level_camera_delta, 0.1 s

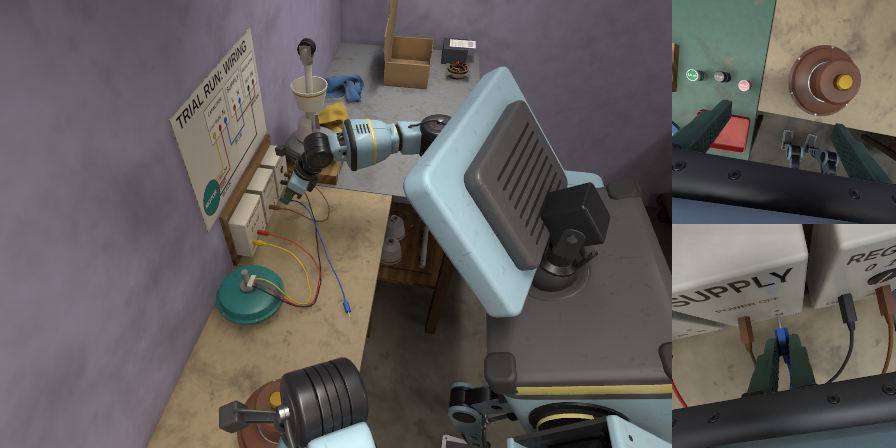R -155 839 913, -47 87 11, 20 -1 98, 13. L -71 624 176, -24 97 5, 23 1 97, 110. Base. Camera 922, -1 72 69, 100 2 0

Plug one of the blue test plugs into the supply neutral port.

R495500501500500500487 L500500500 B500500500
